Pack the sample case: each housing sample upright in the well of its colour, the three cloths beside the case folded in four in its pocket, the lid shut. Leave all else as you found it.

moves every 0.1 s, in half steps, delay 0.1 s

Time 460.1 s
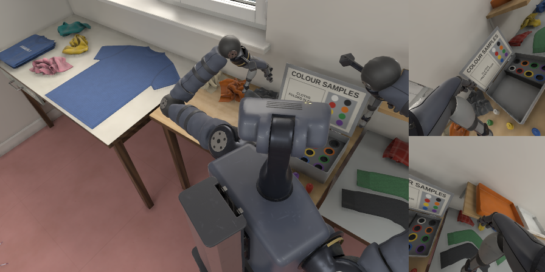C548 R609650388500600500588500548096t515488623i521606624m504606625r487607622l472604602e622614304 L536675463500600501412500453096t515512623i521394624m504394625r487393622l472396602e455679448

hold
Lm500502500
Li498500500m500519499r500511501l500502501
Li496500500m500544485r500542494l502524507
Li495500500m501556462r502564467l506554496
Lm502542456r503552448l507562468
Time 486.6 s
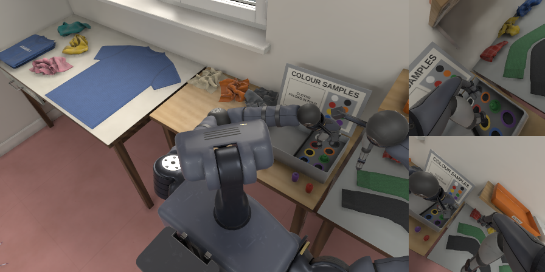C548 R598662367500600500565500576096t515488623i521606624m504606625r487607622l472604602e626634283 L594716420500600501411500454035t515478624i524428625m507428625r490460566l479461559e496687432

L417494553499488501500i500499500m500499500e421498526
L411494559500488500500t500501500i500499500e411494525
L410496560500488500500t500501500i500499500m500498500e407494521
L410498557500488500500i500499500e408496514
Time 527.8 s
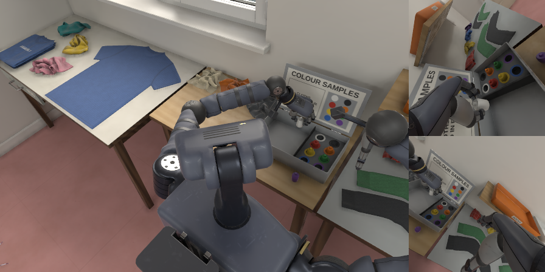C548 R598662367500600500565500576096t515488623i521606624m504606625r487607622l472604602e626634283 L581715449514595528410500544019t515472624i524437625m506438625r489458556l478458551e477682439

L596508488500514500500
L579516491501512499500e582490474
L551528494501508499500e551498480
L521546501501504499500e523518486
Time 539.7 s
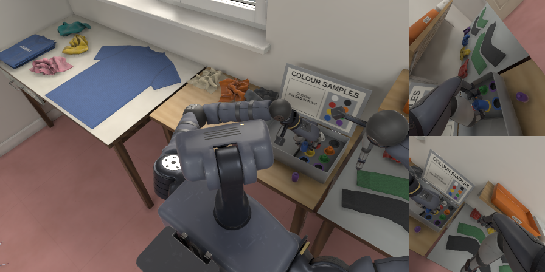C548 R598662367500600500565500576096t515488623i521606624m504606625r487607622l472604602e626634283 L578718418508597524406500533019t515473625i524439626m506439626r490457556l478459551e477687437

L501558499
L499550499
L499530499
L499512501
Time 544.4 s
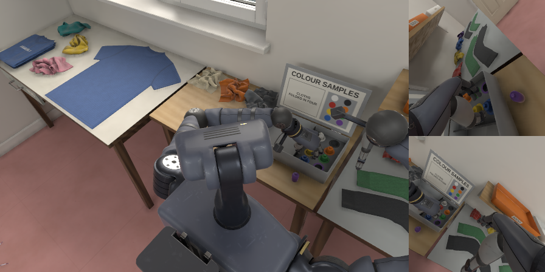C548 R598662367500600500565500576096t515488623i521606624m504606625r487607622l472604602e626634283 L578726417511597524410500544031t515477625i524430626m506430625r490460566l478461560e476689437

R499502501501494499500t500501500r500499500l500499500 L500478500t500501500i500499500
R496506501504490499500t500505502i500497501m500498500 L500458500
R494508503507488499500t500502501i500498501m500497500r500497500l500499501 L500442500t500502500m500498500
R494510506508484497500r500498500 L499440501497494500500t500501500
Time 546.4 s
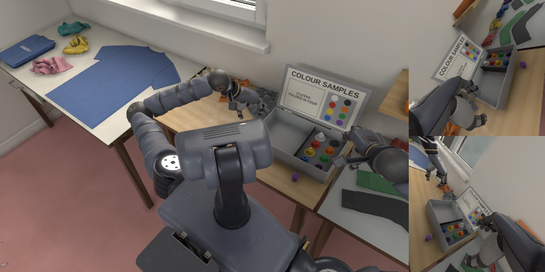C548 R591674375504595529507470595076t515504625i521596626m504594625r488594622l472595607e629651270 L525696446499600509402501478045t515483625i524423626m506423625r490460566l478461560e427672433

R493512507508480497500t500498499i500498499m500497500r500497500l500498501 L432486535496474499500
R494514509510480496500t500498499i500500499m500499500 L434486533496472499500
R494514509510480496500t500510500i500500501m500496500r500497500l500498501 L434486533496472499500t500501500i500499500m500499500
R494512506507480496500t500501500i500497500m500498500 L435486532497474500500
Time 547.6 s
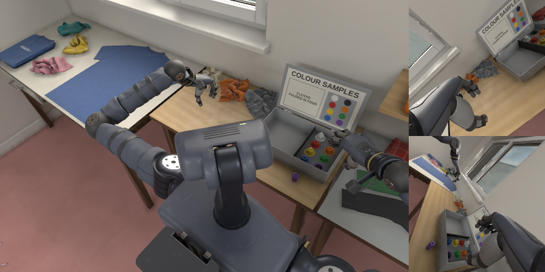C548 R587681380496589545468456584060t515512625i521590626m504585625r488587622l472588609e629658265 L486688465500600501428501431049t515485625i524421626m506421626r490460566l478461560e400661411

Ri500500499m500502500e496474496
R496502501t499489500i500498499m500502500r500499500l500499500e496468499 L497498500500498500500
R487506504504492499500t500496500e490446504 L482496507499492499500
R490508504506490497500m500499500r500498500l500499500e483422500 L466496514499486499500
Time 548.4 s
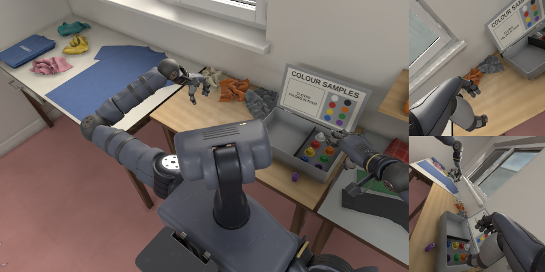C548 R587682381495588548464454581061t515509624i521584625m504585625r488585622l472587609e625639265 L479687468501600500435500424049t515485625i524421626m506421626r490460566l478461560e397660408

hold
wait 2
Rt500499500i501502501
Rt500493501i501509502m500505501r500490498l501496501
Rt500486500i502513501m501513501r500469484l503477498
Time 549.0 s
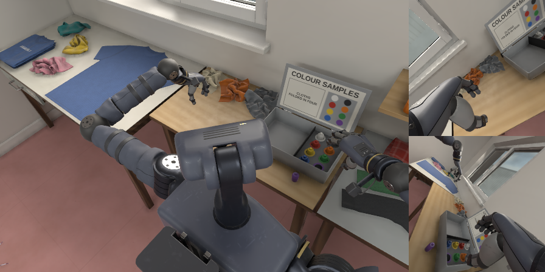C548 R587682381495588548464454581062t515508624i521586626m504585625r488584622l472587609e625639265 L479687468500600500435500424049t515485625i524421626m506421626r490460566l478461560e397659408

Rt500482498i502517498m502519500r502457460l507454478
Rt500486498m502516500r502469453l505457457
Ri501508498m501510499r502486465l503478457
Rl500497472
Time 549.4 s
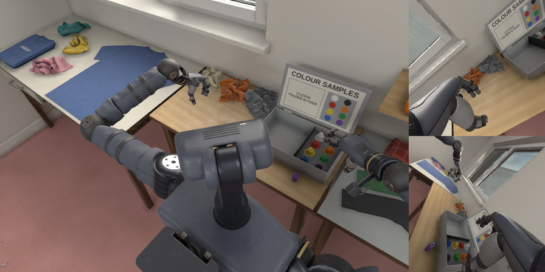C548 R587682381495588548464454581096t515489623i523604625m506604626r490541578l479538579e625639265 L479687467500600500435500424049t515485625i524421626m506421626r490460566l478461560e397659408

Rr500500496l500501492
Rr500501495l501501496
Rr500500498l501500498
R497500500r500500498
R494498500499500507500r500500499l500500499
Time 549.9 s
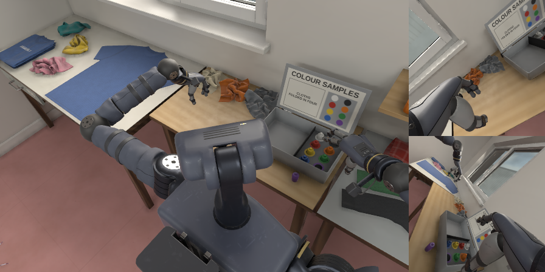C548 R587682381495588548464454581096t515488623i523606624m506607625r490540567l479539561e625639265 L479687467500600500435500424049t515485625i524421626m506421626r490460566l478461560e397659408

R490496501497502514500
R487496502495506523500
R482494504492508531500
R477490506490510541500
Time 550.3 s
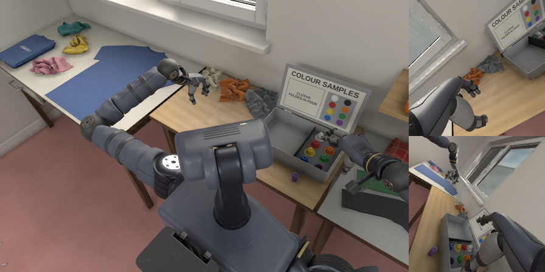C548 R584682381488588546470453583096t515488623i523606624m506607625r490540567l479539560e625639265 L479687467500600500435500424049t515485625i524421626m506421626r490460566l478461560e397659408

R473488507489512548500
R470486507486514557500e502498513
R469480512482516564500
R469474514479518569500 L500500500
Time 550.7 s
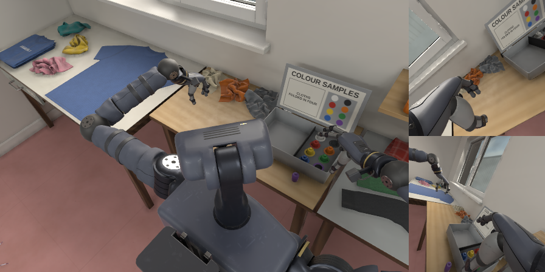C548 R578679382461583541494454588096t515488623i523606624m506607625r490540567l479539560e626640268 L479687467500600500435500424049t515485625i524421626m506421626r490460566l478461560e397659408

R472470517478520577500
R478466520474522584500
R482462524471524589500
R489462528470526594500
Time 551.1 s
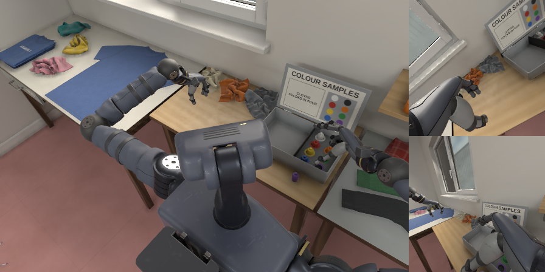C548 R571672386427557537528476593096t515488623i523606624m506607625r490540567l479539560e627641272 L479687468500600500435500424049t515485625i524421626m506421626r490460566l478461560e397660408

R497464534467528599500
R507468538463530604500
R517472539460530606500
R526480542460530609500
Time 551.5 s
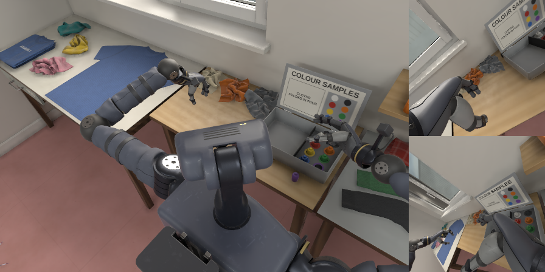C548 R569662393411506546546527585096t515488623i523606624m506607625r490540567l479539560e628642277 L479687468500600500435500424049t515485625i524421626m506421626r490460566l478461560e397660408

R533490544459532611500
R540504542456534611500
R540518539454534612500e506516525
R538532535453534614500e506524528
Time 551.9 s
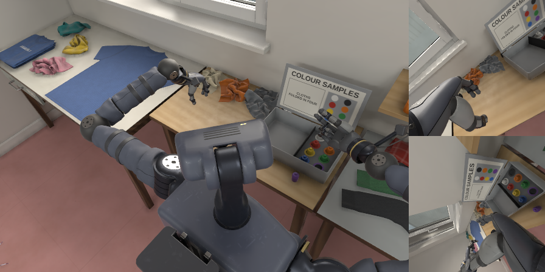C548 R577658403440461570518579559096t515488623i523606624m506607625r490540567l479539560e629643283 L479687468500600500435500424049t515485625i524421626m506421626r490460566l478461560e397660408

R537546531451534612500e504520527
R531556525451534609500e504518524
R521566518451536606500e504518524
R511572511450536602500e503518525
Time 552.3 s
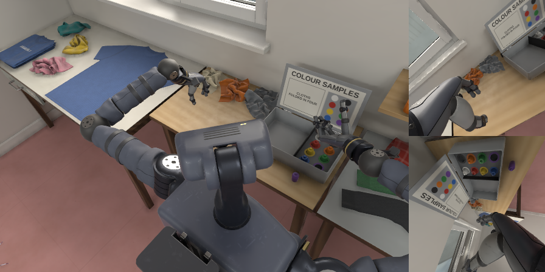C548 R587668411496464593457585531096t515488623i523606624m506607625r490540567l479539560e630648288 L479688467500600500435500424049t515485625i524421626m506421626r490460566l478461560e397660408

R503574503450534599500e500516525
R493574496451534595500e502518521
R483572489451534590500e500520523
R473568485451532584500e502520518
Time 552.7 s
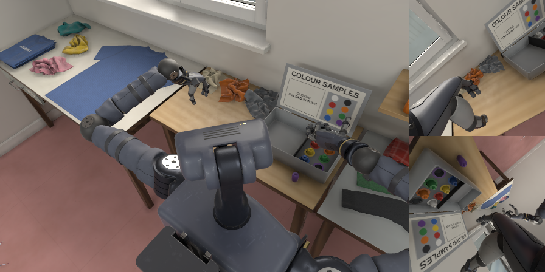C548 R589687412534518592411539525096t515488623i523606624m506607625r490540567l479539560e631653294 L479687468500600500435500424049t515485625i524421626m506421626r490460566l478461560e397659408

R467560482453532577500
R464552479455530571500
R462542479458526565500
R460536478461524557500
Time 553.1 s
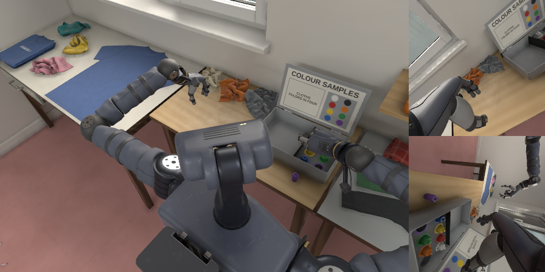C548 R583700408531560574407502538096t515488623i523606624m506607625r490540567l479539560e631656297 L479687468500600500435500424049t515485625i524421626m506421626r490460566l478461560e397660408

R463528478464522548500
R466522480469518543500
R470516485472514537500
R474512486476512530500
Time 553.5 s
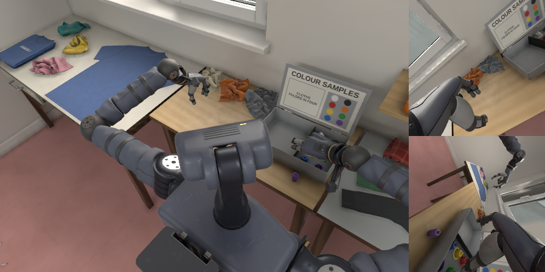C548 R574708402513586550418481555096t515488623i523606624m506607625r490540567l479539560e630659300 L479687468500600500435500424049t515485625i524421626m506421626r490460566l478461560e397660408

R480508489482510521500
R486506492489506514500
R493502496494504509500
hold
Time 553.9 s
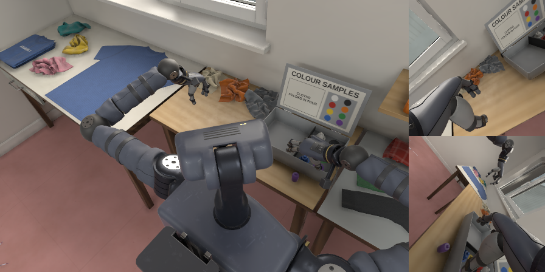C548 R569710400500593537427475563096t515488623i523606624m506607625r490540567l479539560e630660301 L479687468500600500435500424049t515485625i524421626m506421626r490460566l478461560e397660408

hold
R500500500499498499500i500499500m500499500
R499500501t500502501i500497501m500497500
R497500503499496496500t500505502i500495502r500500499l500500499
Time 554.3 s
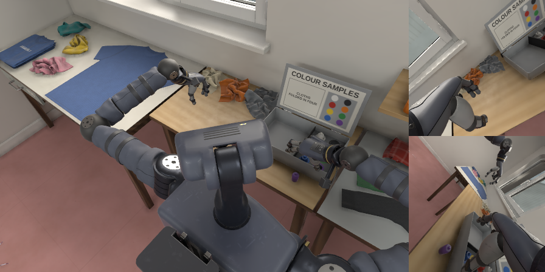C548 R569710399500593536427475564096t515488623i523605624m506606625r490540567l479539560e630660302 L479687467500600500435500424049t515485625i524421626m506421626r490460566l478461560e397660408

R497500506497496494500t500503501i500496501m500497500l500500499
R496502507496494493500t500505502i500497501
R496502507494494494500t500513503i500494501m500494501r500500498l500500499
R496504507493494493500t500504500i501501499m500495500r500500501l500500501
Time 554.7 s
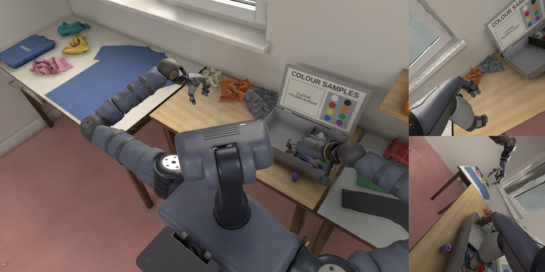C548 R568710401502594533424480562092t515493625i523598627m506603625r490540566l478539559e629659305 L479687468500600500435500424049t515485625i524421626m506421626r490460566l478461560e397660408

R496506507494492492500m500495500r500500501
R497508506496492493500m500496500
R496510504496494493500t500501499i500501498m500495500
R497510506493494493500t500503500i500497498m500495500
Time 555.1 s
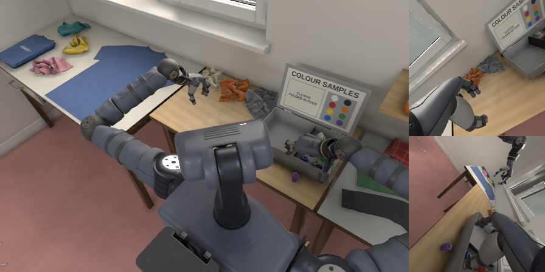C548 R568711402505595530420486559084t515497625i524595627m506597625r490540566l478539560e628659309 L479687468500600500435500424049t515485625i524421626m506421626r490460566l478461560e397660408

R497510506493494493500t500504500i500498499m500495500
R496512504496492493500t500504500i500510499m501495500
R497514503496492493500t500504500m501495500
R499514501496494493500t500504500m500495500
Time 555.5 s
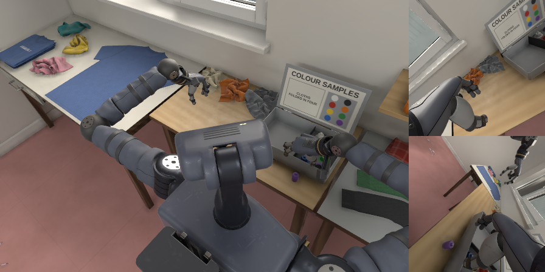C548 R567714403509596526417492555077t515501625i524596626m506591625r490540566l478539560e627659313 L479687468500600500435500424049t515485625i524421626m506421626r490460566l478461560e397660408

R499514501496494493500t500507500m500495500
R499516501494494494500t500509500m500495500
R499520501496496496500t500507500m500492500
R500522500t500510500m500495500
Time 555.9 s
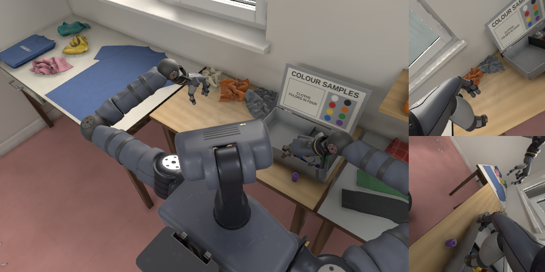C548 R567717403512597523414499551071t515508625i524604625m506585625r490540566l478539560e626659316 L479687468500600500435500424049t515485625i524421626m506421626r490460566l478461560e397660408

R501524499t500509500m500495500
R501518499500500500500m500495500e497502506
R500512500t500501500m500495500
Rt500498500i500498501m500499500
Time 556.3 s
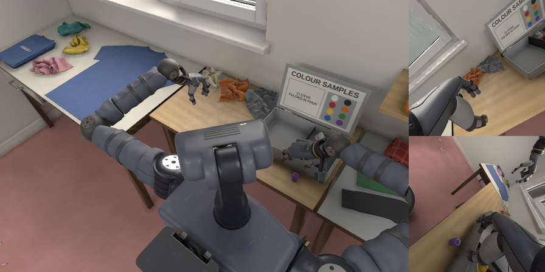C548 R567722403513597522414500551057t515519625i524604625m506578626r490540566l478539560e626661317 L479687468500600500435500424049t515485625i524421626m506421626r490460566l478461560e397659408

R500502500t500509498i500491502m500495498r500500498l501500499
Rt500501500i500495501m500499500r500500499l501500500
Rt500501500i500490500r500500501
Ri500492499r500500501
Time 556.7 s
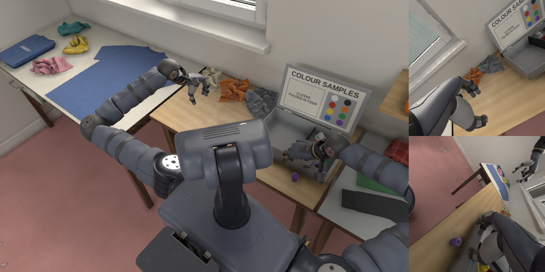C548 R567723403513597522414500551047t515523624i524597627m506573624r490540565l479539559e626661317 L479687468500600500435500424049t515485625i524421626m506421626r490460566l478461560e397659408

Ri500492499
Ri500491499
Ri500489500
Ri500488500
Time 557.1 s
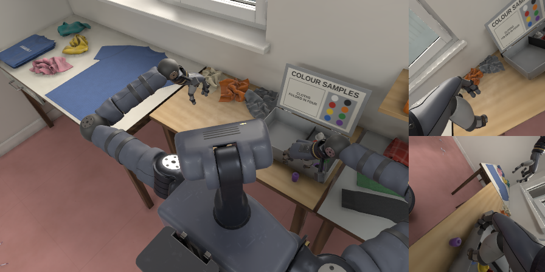C548 R567723403513597522414500551045t515520624i524585625m506574625r490540566l479539560e626661317 L479687468500600500435500424049t515485625i524421626m506421626r490460566l478461560e397659408

Rt500508499i500497500m500496499r500500499l500500499
R500504500t499500500i500498500m500499500r500500499l500500499
R500510500t500504499i500497499m500498499
R500522500t500496500i500495500m500502500r500500501l500500501
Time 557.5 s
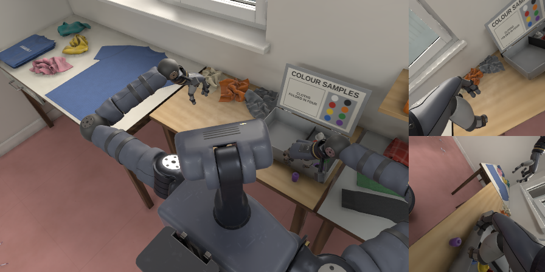C548 R567723403513597522414500551036t515524624i524578625m506572625r490540566l479539559e626661317 L479687468500600500435500424049t515485625i524421626m506421626r490460566l478461560e397659408

R500536500r500500501l500500501
R500546500
R499552499
R499552499
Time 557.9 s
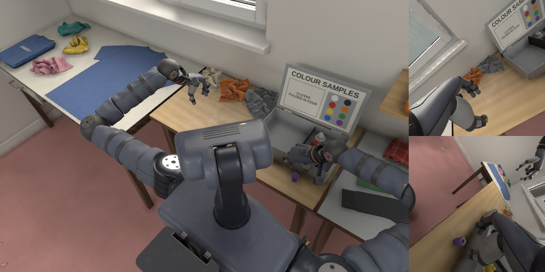C548 R567730403513597522414500551038t515521624i524574625m506574625r490540566l479539560e625665318 L479687468500600500435500424049t515485625i524421626m506421626r490460566l478461560e397659408

R501552499e496522507
R501544499 Le501508504
R500530500
R500516500
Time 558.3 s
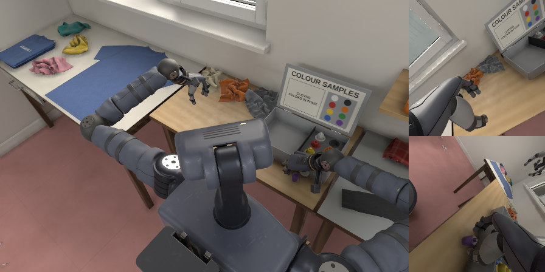C548 R567740403513597522414500551038t515520624i524573625m506574625r490540566l479539560e625670319 L479688467500600500435500424049t515485625i524421626m506421626r490460566l478461560e397660408

R500506500
hold
R500500500
Rt500502500i500497500m500497500
Rt500504500i500495500m500496500
